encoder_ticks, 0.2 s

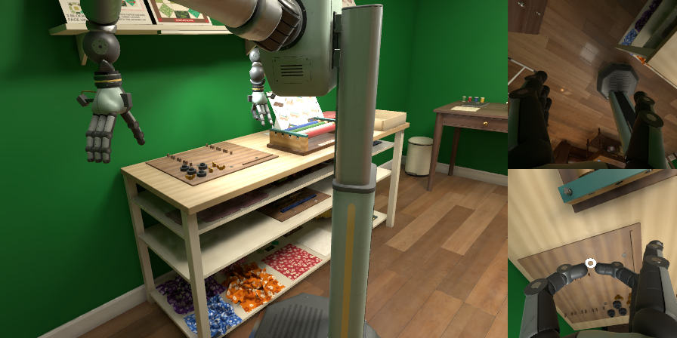R joints 88 86 -104 93 -73 -1 -42, 403 -575 167, 2 1 -100, -76 65 -1, 9, tips 0 -16 129, 23 86 142, 0 11 130, -23 84 142. L joints 131 66 -133 122 -78 11 -130, 427 367 294, 0 0 -100, 0 -100 0, 126, tips 0 76 145, 23 -74 147, 0 -74 147, -23 -74 147. Torso joints 851. Base. Camera -165 982 503, 34 -88 -34, -94 -35 -5
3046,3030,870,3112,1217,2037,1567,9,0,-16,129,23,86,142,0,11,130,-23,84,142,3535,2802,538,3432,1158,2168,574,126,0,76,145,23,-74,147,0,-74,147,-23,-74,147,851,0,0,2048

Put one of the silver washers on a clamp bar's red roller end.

3047,3029,871,3114,1216,2035,1571,0,0,-12,127,23,92,138,0,7,128,-23,83,143,3535,2805,537,3429,1158,2167,570,126,0,76,145,23,-74,147,0,-74,147,-23,-74,147,851,-26,-28,1975
